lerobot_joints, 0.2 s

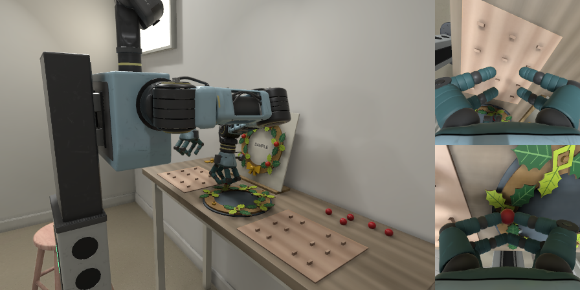R joints 90 7 -109 87 -80 73 -17, 391 34 20, -15 -2 -99, 7 -100 0, 12, tips 19 -14 107, 19 15 108, -19 5 107, -19 -5 107. L joints 100 74 -109 127 -94 80 72, 378 271 85, 0 0 -100, 94 33 0, 30, tips 19 23 109, 19 -23 109, -19 -22 109, -19 23 109. Torso joints 686. Base. Camera -178 -749 397, 56 80 -22, 82 -57 1
{"right_j1.pos": 89.9, "right_j2.pos": 6.6, "right_j3.pos": -109.5, "right_j4.pos": 86.8, "right_j5.pos": -80.1, "right_j6.pos": 73.0, "right_j7.pos": -16.7, "right_grip.pos": 11, "right_thumb_x.pos": 18.6, "right_thumb_y.pos": -13.8, "right_thumb_z.pos": 107.4, "right_index_x.pos": 18.6, "right_index_y.pos": 14.6, "right_index_z.pos": 108.0, "right_middle_x.pos": -18.6, "right_middle_y.pos": 4.8, "right_middle_z.pos": 106.5, "right_ring_x.pos": -18.6, "right_ring_y.pos": -4.9, "right_ring_z.pos": 106.5, "left_j1.pos": 99.5, "left_j2.pos": 74.1, "left_j3.pos": -108.9, "left_j4.pos": 127.2, "left_j5.pos": -94.2, "left_j6.pos": 80.4, "left_j7.pos": 72.4, "left_grip.pos": 27, "left_thumb_x.pos": 18.6, "left_thumb_y.pos": 23.1, "left_thumb_z.pos": 109.4, "left_index_x.pos": 18.6, "left_index_y.pos": -23.1, "left_index_z.pos": 109.2, "left_middle_x.pos": -18.6, "left_middle_y.pos": -22.3, "left_middle_z.pos": 108.6, "left_ring_x.pos": -18.6, "left_ring_y.pos": 22.8, "left_ring_z.pos": 109.1, "t1.pos": 685.6, "forward.pos": 0.0, "left.pos": 0.0, "turn_left.pos": 0.0}

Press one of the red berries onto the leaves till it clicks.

{"right_j1.pos": 89.8, "right_j2.pos": 6.8, "right_j3.pos": -109.6, "right_j4.pos": 87.3, "right_j5.pos": -80.4, "right_j6.pos": 72.8, "right_j7.pos": -16.4, "right_grip.pos": 0, "right_thumb_x.pos": 18.6, "right_thumb_y.pos": -3.0, "right_thumb_z.pos": 98.9, "right_index_x.pos": 18.6, "right_index_y.pos": -2.7, "right_index_z.pos": 93.8, "right_middle_x.pos": -18.6, "right_middle_y.pos": -9.0, "right_middle_z.pos": 94.5, "right_ring_x.pos": -18.6, "right_ring_y.pos": 8.6, "right_ring_z.pos": 94.4, "left_j1.pos": 99.5, "left_j2.pos": 74.1, "left_j3.pos": -108.9, "left_j4.pos": 127.2, "left_j5.pos": -94.2, "left_j6.pos": 80.4, "left_j7.pos": 72.4, "left_grip.pos": 27, "left_thumb_x.pos": 18.6, "left_thumb_y.pos": 22.6, "left_thumb_z.pos": 109.1, "left_index_x.pos": 18.6, "left_index_y.pos": -23.3, "left_index_z.pos": 109.4, "left_middle_x.pos": -18.6, "left_middle_y.pos": -22.0, "left_middle_z.pos": 108.6, "left_ring_x.pos": -18.6, "left_ring_y.pos": 22.7, "left_ring_z.pos": 109.0, "t1.pos": 685.6, "forward.pos": 0.0, "left.pos": 0.1, "turn_left.pos": 0.0}
